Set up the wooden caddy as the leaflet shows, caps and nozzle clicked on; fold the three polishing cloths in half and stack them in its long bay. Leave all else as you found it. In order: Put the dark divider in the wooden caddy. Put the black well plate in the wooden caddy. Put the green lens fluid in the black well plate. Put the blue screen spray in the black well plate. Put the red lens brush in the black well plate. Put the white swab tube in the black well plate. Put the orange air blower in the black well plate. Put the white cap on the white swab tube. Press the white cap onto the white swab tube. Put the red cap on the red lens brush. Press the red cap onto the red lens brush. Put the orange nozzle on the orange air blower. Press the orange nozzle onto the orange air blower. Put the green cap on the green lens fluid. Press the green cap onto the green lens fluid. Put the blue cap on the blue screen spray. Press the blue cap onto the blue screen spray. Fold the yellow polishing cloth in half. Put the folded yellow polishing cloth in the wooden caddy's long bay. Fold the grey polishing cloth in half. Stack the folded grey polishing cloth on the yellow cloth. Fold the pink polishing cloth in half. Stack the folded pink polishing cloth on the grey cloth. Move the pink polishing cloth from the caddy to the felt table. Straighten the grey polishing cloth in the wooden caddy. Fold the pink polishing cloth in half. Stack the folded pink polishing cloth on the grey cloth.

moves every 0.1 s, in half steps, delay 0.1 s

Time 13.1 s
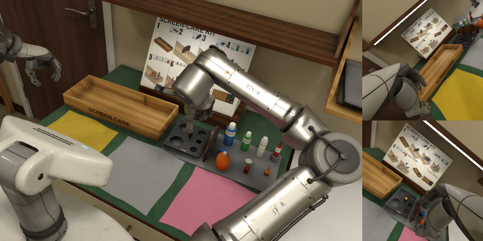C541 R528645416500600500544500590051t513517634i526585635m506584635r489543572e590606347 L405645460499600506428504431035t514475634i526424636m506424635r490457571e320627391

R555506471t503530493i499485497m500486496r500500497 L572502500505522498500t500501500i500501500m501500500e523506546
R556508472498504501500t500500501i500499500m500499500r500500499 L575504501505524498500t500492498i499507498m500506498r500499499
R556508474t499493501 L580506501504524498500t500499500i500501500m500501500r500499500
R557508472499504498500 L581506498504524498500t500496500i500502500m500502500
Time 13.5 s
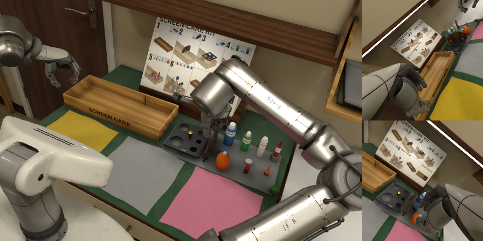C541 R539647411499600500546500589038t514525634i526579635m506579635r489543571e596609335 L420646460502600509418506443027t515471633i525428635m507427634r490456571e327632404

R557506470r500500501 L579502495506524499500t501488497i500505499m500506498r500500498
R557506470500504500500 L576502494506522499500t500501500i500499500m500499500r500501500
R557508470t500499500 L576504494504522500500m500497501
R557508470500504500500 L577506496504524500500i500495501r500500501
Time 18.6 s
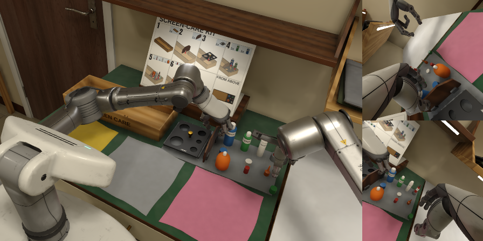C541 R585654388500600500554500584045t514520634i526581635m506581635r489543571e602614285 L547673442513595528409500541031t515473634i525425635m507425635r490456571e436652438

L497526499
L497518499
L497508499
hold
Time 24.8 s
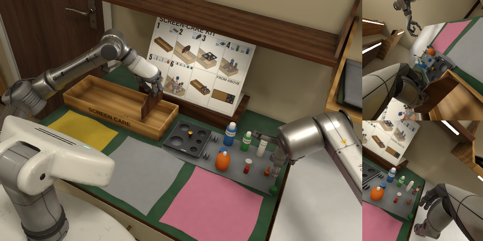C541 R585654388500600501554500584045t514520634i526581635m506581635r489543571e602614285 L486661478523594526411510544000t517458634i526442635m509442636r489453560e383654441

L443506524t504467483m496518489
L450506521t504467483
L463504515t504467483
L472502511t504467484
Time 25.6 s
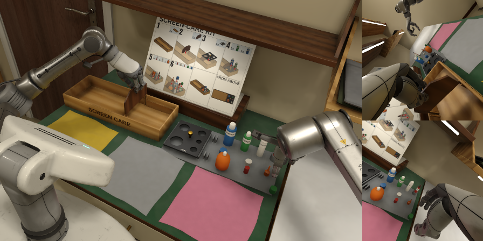C541 R585654388500600500554500584045t514520634i526581635m506581635r489543571e602614285 L472663484524594525411511544000t517458634i526442635m509442636r489453560e376655439

Lt505467484
Lt505467484
Lt505467484
L499500498501498502500t505467484
L499502498t505467484
L499504498501496502500t505467484
L499508498t505467484m496519489
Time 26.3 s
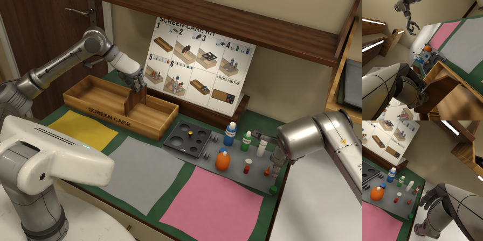C541 R585654388500600500554500584045t514520634i526581635m506581635r489543571e602614285 L473663484522594526410510543000t517458634i526442635m509442636r489453560e376655439

L499510498t505467484
L499514498t506467484
L499514498500500500500t506467484
L499512498
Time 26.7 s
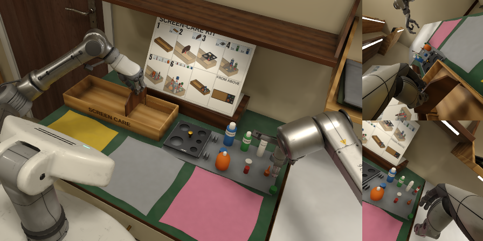C541 R585654388500600500554500584045t514520634i526581635m506581635r489543571e602614285 L473666484522594526410509542000t517458634i526442635m508442636r489453560e376656439

L499506498
L497504499
L497500499e501494502
hold
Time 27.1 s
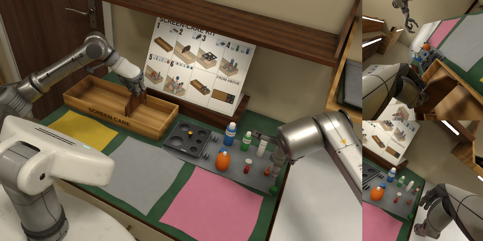C541 R585654388500600500554500584045t514520634i526581635m506581635r489543571e602614285 L473668484521594526410509542000t517458634i526442635m508442636r489453560e375657439

hold
hold
L499504498
L499508498
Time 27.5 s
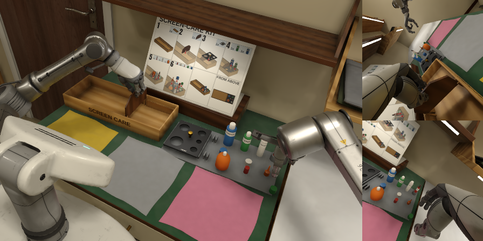C541 R585654388500600500554500584045t514520634i526581635m506581635r489543571e602614285 L473668484521594526410509542000t517458634i526442635m508442636r489453560e375656439

L499514498
L497516499
L497518499
L499520498
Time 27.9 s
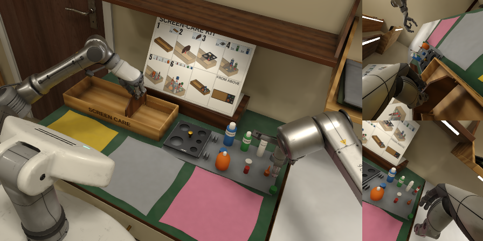C541 R585654388500600500554500584045t514520634i526581635m506581635r489543571e602614285 L473672484522594526410509542000t517458634i526442635m508442636r489453560e374659438

L499522498
L497520499
L497518499
L499516498
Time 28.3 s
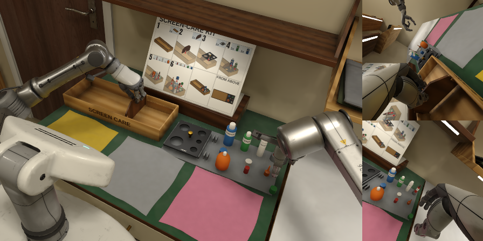C541 R585654388500600500554500584045t514520634i526581635m506581635r489543571e602614285 L473677484521594526410509542000t517458634i526442635m508442636r489453560e374661438

L499512498
L499506498
L499502498
hold
L497502499
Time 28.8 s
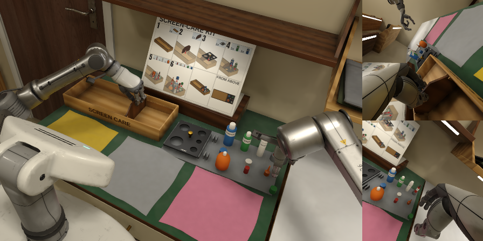C541 R585654388500600500554500584045t514520634i526581635m506581635r489543571e602614285 L473678484522594526410509542000t517458634i526442635m508442636r489453560e374662437

hold
Lt505474489i496513495m498515492
Lt502491497i499504498m499505497
Lt500501500i501500500m499500500
Li501499500m498499500
Li500499500m499499500
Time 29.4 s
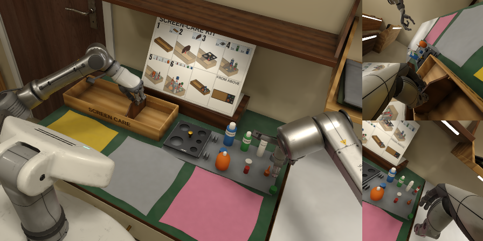C541 R585654388500600500554500584045t514520634i526581635m506581635r489543571e602614285 L473678484522594526410509542003t517460634i527441636m509441636r489453560e374662437

Lt500500499i499499500
Lt500502500i499497500m500497500
Lt499506499i500493499m500492499r500501503
Lt498509500i500491499m499490499r500503506
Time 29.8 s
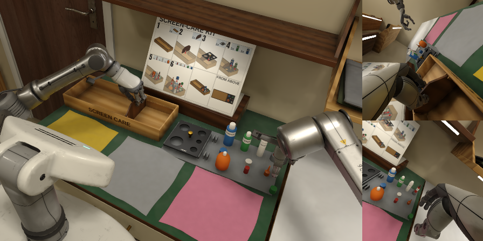C541 R585654388500600500554500584045t514520634i526581635m506581635r489543571e602614285 L473679484521594526410509542007t517461634i526438636m508438636r489453560e374662437

Lt498510500i500490500m499490500r501503507
Lt498509500i499490500m499491500r501502507
hold
Li500497500m500497500r500500503
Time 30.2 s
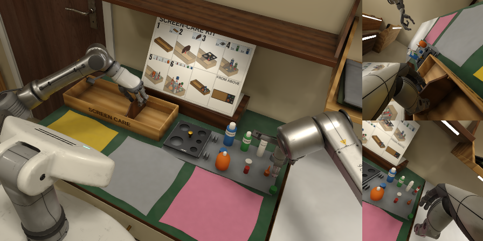C541 R585654388500600500554500584045t514520634i526581635m506581635r489543571e602614285 L473679484521594526410509542030t515473634i526426635m507426635r490457569e374662437

hold
hold
hold
L498482496
L498464495
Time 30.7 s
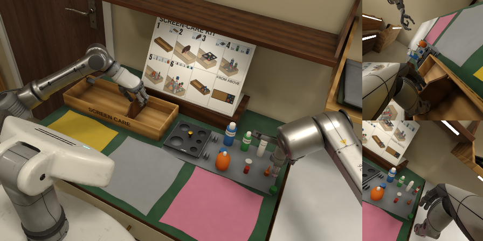C541 R585654388500600500554500584045t514520634i526581635m506581635r489543571e602614285 L473679484521594526410509542034t514474634i526425635m507424635r489457571e374662437

L499450494
L504446489498498501500
L522456481495492502500
L541470475493486503500
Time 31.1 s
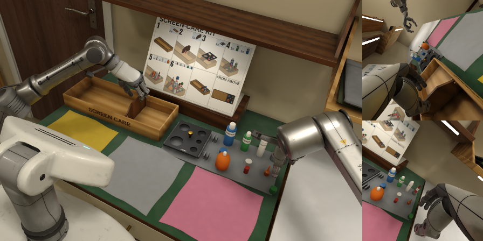C541 R585654388500600500554500584045t514520634i526581635m506581635r489543571e602614285 L473669482521594526409509541034t514474634i526425635m507424635r489457571e376657439

L559486466491484504500
L568494462489482505500
L570500461489480505500
L570500461488480503500
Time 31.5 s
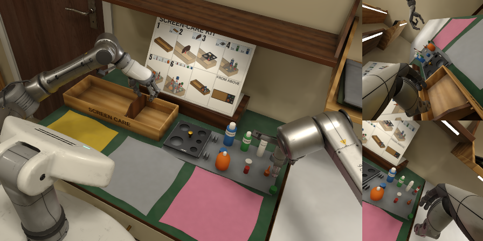C541 R585654388500600500554500584045t514520634i526581635m506581635r489543571e602614285 L486666475514597521404508528034t514474634i526425635m507424635r489457571e385655442

L571500459488480503500
L572500460489480505500
L570500461489480505500
L570500461490480502500
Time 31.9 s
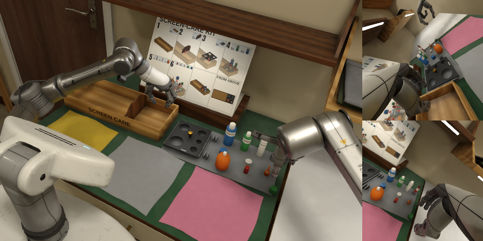C541 R585654388500600500554500584045t514520634i526581635m506581635r489543571e602614285 L501667467507599514401506513034t514474634i526425635m507424635r489457571e398654443

L568500462490480502500
L568502462489480505500e566488501
L568500462489480505500
L567504463490482502500
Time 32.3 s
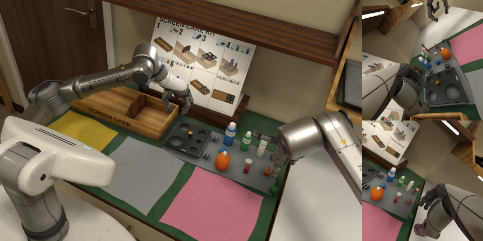C541 R585654388500600500554500584045t514520634i526581635m506581635r489543571e602614285 L516667459502600506400502498034t514474634i526425635m507424635r489457571e412651444

L552518470492486502500
L537534479495488502500
L518546487
L506552495499498498500
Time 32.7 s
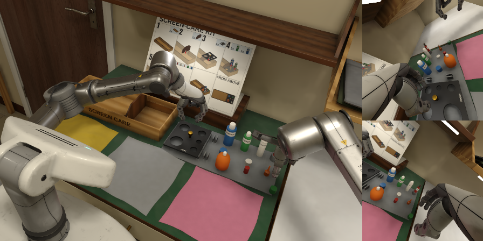C541 R585654388500600500554500584045t514520634i526581635m506581635r489543571e602614285 L527673453499600501401499488034t514474634i526425635m507424635r489457571e420654442

L499544498499500498500
L497532499
hold
L497504499
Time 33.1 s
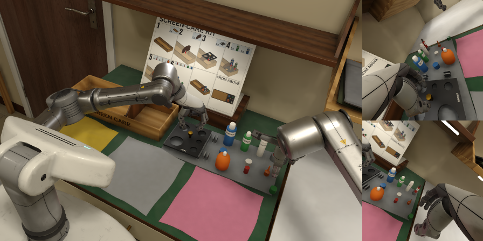C541 R585654388500600500554500584045t514520634i526581635m506581635r489543571e602614285 L527681453500600500401500487034t514474634i526425635m507424635r489457571e419659442

hold
hold
L497502499
L497510497
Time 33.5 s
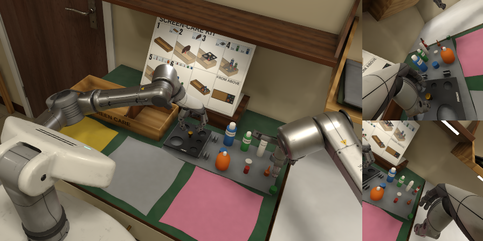C541 R585654388500600500554500584045t514520634i526581635m506581635r489543571e602614285 L527682453500600500401500488034t514474634i526425635m507424635r489457571e419659442

L497518497
L497520499
L497516499
L497510499
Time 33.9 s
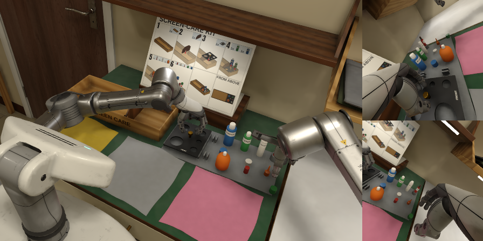C541 R585654388500600500554500584045t514520634i526581635m506581635r489543571e602614285 L527685453500600500401500488034t514474634i526425635m507424635r489457571e418662441

hold
L497500499
hold
hold
Lt500499500i500501500m500502500
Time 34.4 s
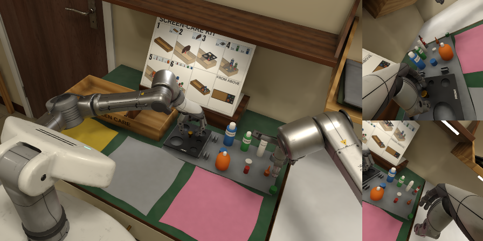C541 R585654388500600500554500584045t514520634i526581635m506581635r489543571e602614285 L527687453500600500401500488034t514474634i526425635m507424635r489457571e418662441

Lt501496500i500504500m500505500
hold
Li500504500m500505500
Lt500497500i500504500m500505500
Li500504500m500505500
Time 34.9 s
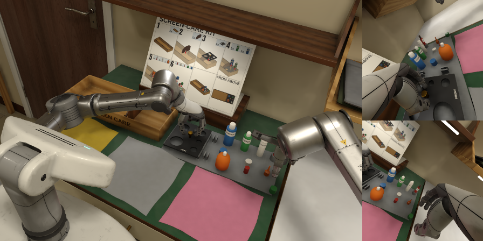C541 R585654388500600500554500584045t514520634i526581635m506581635r489543571e602614285 L527687453500600500401500488025t515471634i526429635m507430635r489457571e418662441

Lt500497500i500504500m500505500
Lt500497500i500504500m500505500
Li500504500m500505500
Lt500497501i500504500m500505500
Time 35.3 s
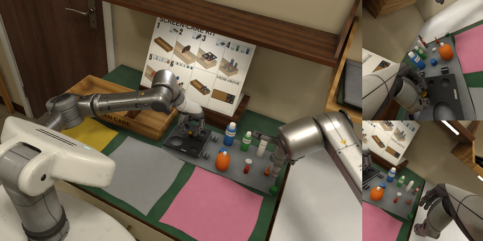C541 R585654388500600500554500584045t514520634i526581635m506581635r489543571e602614285 L527687453500600500401500488016t516467634i526434635m507436636r489457571e418662441

Lt500497501i500505500m500506500
Lt501496500i500505500m500506500
Lt501494500i500505500m500500499
Lt501492498i499503499m499504498
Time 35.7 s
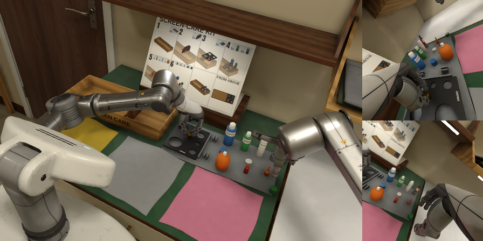C541 R585654388500600500554500584045t514520634i526581635m506581635r489543571e602614285 L527686453500600500401500488008t516465635i526439636m507442636r489457571e418662441

Lt502477492i497509496m499510494r500500498
Lt502482493i498507496m499509496r500500497
Lt501488496i499505498m500507497r500500497
Lt500497499i500503499m500501500r500500497
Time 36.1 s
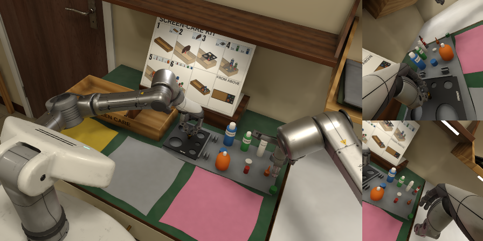C541 R585654388500600501554500584045t514520634i526581635m506581635r489543571e602614285 L527686453500600500401500487000t518455632i525442634m506447633r489457568e418662441

Lt500495499m500501500r500499498
Lt500494498
Lt500493498i499504499m500502499
Lt500492497m500503499
L499496498t500491496i499505498
L498488496t500490496m499504498r500500499
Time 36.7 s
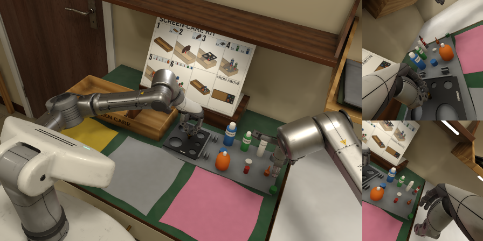C541 R585654388500600500554500584045t514520634i526581635m506581635r489543571e602614285 L527686453500600500401500488000t518455632i526442635m507447633r489456566e418662441

L498474496t500489496i498506498
L497462499t501488496i498507498m499505498r500499498
L497460499t501488495m500505497
L497460499t499506502i501498501m501497502r500501506
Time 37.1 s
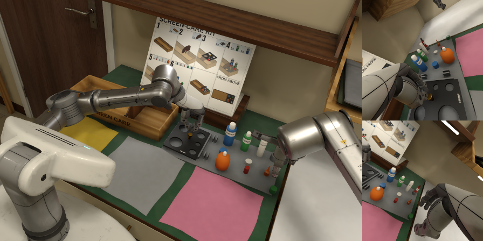C541 R585654388500600500554500584045t514520634i526581635m506581635r489543571e602614285 L527680453500600500401500488000t518453632i525443635m506448633r489455564e419658442

L497462499t499503503i501502501r500502507
L497462499
L497470499t500499501i500503500
L497480499t501490496i498506497m500505498
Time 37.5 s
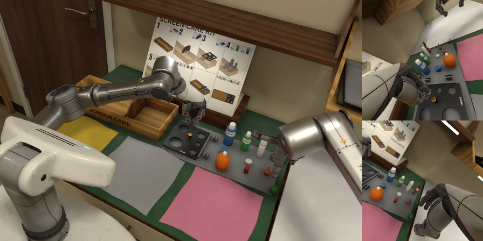C541 R585654388500600500554500584045t514520634i526581635m506581635r489543571e602614285 L527673453500600500401500488000t517456635i526444636m507445635r489457571e420654442

L497490499t502478491i496512495m499510495r500500497
Lt503476489i496512494m499511494
Lt501486495i498508497m499505497r500500497
Lt502491497i499505498m499502499r500500498
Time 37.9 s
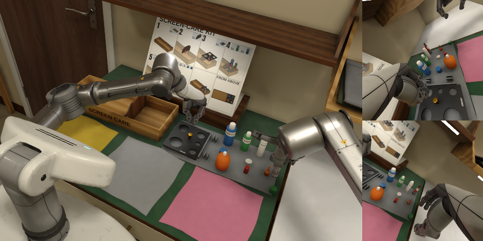C541 R585654388500600500554500584045t514520634i526581635m506581635r489543571e602614285 L527671453500600500401500488000t518453634i525445635m508448634r489457568e420653442

L499504498t500501499i500497500m499495501r499500500
L498508496501500502500t498515500i502486501m500482502r500500503
L498514496502500504500t496522500i502479501m500477501r500500504
L498516496502500504500i500483500
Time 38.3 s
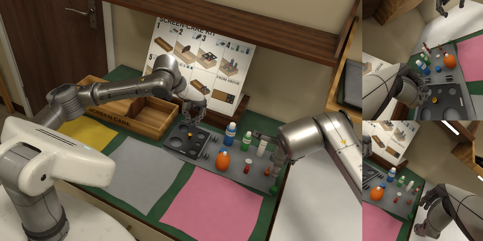C541 R585654388500600500554500584045t514520634i526581635m506581635r489543571e602614285 L527673452498600501401499488016t516465634i527432636m507432635r489457570e421654442

L499518498502500504500
L500518496504500505500
L500520496504500505500
L500520496502500504500t500499501i500501500
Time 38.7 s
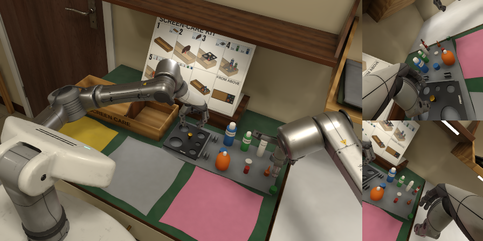C541 R585654388500600500554500584045t514520634i526581635m506581635r489543571e602614285 L527678452495600503401495487035t514475634i526424636m507424635r489457571e422655442

L499518498502500504500
L499514498
L498510496501500502500
L498506496501500502500
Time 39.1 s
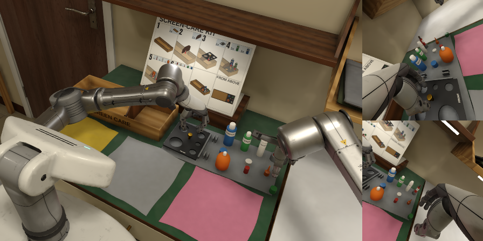C541 R585654388500600500554500584045t514520634i526581635m506581635r489543571e602614285 L528681452493600504401494487034t514474635i526425636m507424635r489457571e422656442

hold
L497500499
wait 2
L497504499
L497510499
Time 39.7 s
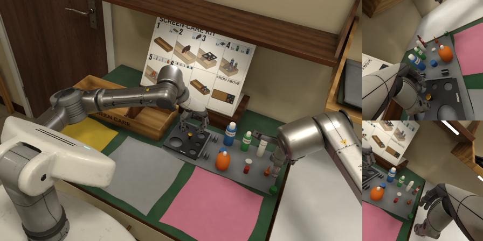C541 R585654388500600500554500584045t514520634i526581635m506581635r489543571e602614285 L528682452492600504401493487034t514474635i526425636m507424635r489457571e423657441

L496518500
L496524500500502500500
L496526500
L496524500
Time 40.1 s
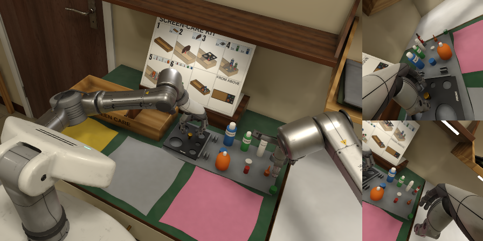C541 R585654388500600500554500584045t514520634i526581635m506581635r489543571e602614285 L527687452492600504401493488034t514474635i526425636m507424635r489457571e422660441

L496520500
L496512500
L497504499
hold
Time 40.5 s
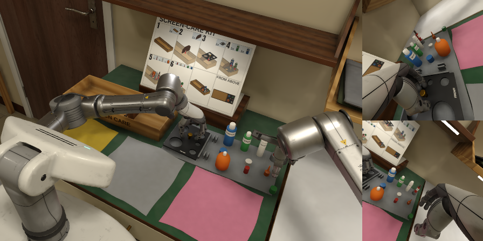C541 R585654388500600500554500584045t514520634i526581635m506581635r489543571e602614285 L527690452492600504401493488034t514474635i526425636m507424635r489457571e421662441

hold
hold
Lt501495500i500505500m500503500
Lt501494500i500506500m500505500
Lt501494500i500506500
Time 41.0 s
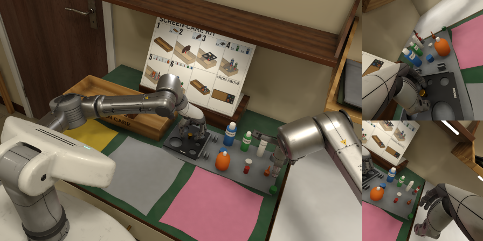C541 R585654388500600500554500584045t514520634i526581635m506581635r489543571e602614285 L527691452492600504401493488027t515470635i526429636m507426635r489457571e421662441

Lt501495500i500506500m500505500
Lt501495500i500506500m500505500
Lt501495500i500507500m500505500
Lt501495500i500507500m500505500
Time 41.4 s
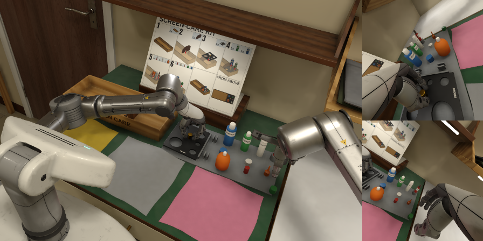C541 R585654388500600500554500584045t514520634i526581635m506581635r489543571e602614285 L527690452492600504401493488014t516464635i526436636m507433635r489457571e421662441

Lt501495500i500507500m500505500
Lt500500499i499507499m500505500
Li499502499m500505500
Lt501493498i499504498m500502499
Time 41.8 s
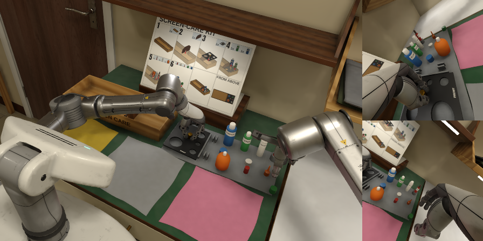C541 R585654388500600500554500584045t514520634i526581635m506581635r489543571e602614285 L527691452492600504401493488008t516464635i526441636m507437636r489457571e421662441

Lt502485496i499504498m500502498r500500497
Lt502481495i498507498m500503497
Lt501486496i498507498m500506497r500500497
Lt501488496r500500497
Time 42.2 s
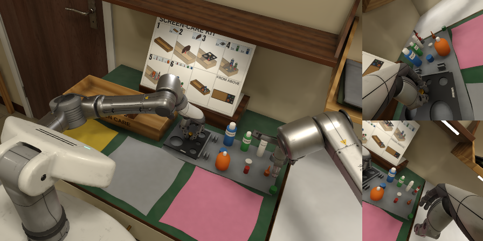C541 R585654388500600500554500584045t514520634i526581635m506581635r489543571e602614285 L527691452492600504401493488003t517459634i526442636m507437635r489457568e421662441

Lt500488496r500500497
Lt500488496r500500497
Lt500488496r500499497
Lt500488496r500499497
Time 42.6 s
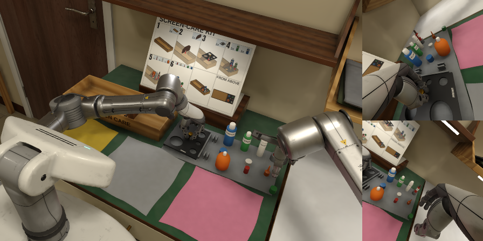C541 R585654388500600500554500584045t514520634i526581635m506581635r489543571e602614285 L527691452492600504401493488003t517459634i526442636m507437635r489457565e421662441

L497494499t500488496r500499497
L497488499t500488496
L497480499t500488496r500499498
L497474499t500488496
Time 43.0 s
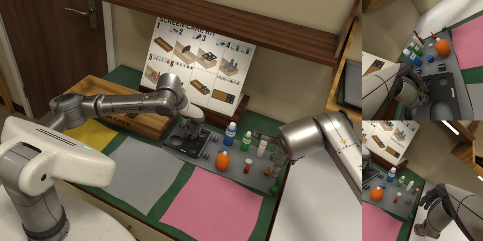C541 R585654388500600500554500584045t514520634i526581635m506581635r489543571e602614285 L527689452492600504401493488003t517459634i526442636m507437635r489455561e421661441

L496470500t500488496r500498499
L496466500498500496500t500488496
L495462502498500495500t499488496
L495460502497500493500t499488496
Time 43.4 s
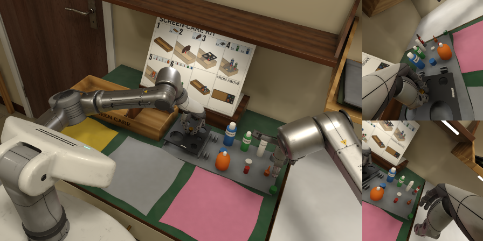C541 R585654388500600500554500584045t514520634i526581635m506581635r489543571e602614285 L527682452494600503401495488003t517459634i526442636m507437635r489453560e421658442

L495460502497500493500t499488496m499507497
L496466500497500493500t499488496
L496474500498500495500t499488496
L496480500t499488496m500506497
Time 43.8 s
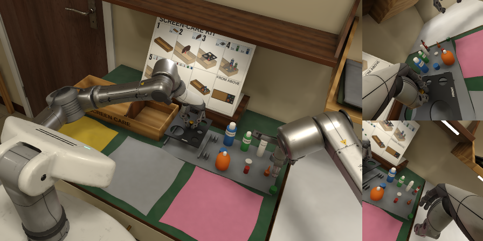C541 R585654388500600500554500584045t514520634i526581635m506581635r489543571e602614285 L526676453499600501401499488002t517459634i526443636m506438635r489453560e420656442

L496486502499498498500t499488496
Lt499488496
Lt499488496
Lt498488496
Lt498489496i499506498
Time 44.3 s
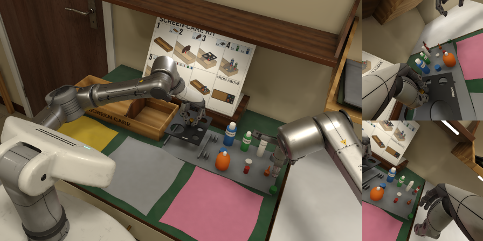C541 R585654388500600500554500584045t514520634i526581635m506581635r489543571e602614285 L526674453500600500401500488002t517459634i526443636m507438635r489453560e419655442

L492498502t498489496
L484498507499502498500t498489496
L474496514t498488496
L463496521t498489496
